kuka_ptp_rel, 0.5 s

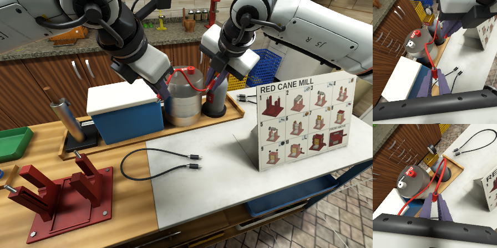R joints 94 33 -75 96 -111 88 103, 596 -127 265, 52 6 -85, -56 -72 -39, 17. L joints 100 27 -77 106 -104 86 33, 520 27 292, 49 -21 -84, -66 -72 -21, 17. Torso joints 334. Base. Head -5 44. Camera 152 -7 526, 72 -6 -70, -9 -100 0

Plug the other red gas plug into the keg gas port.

R: PTP_REL {A1 3.22, A2 -3.34, A3 -5.34, A4 -11.87, A5 -12.15, A6 -11.21, A7 -27.18}
R: GRIP(0.1)
L: PTP_REL {A1 1.41, A2 -0.94, A3 3.18, A4 -5.24, A5 -2.87, A6 -2.37, A7 6.72}
L: GRIP(0.0)
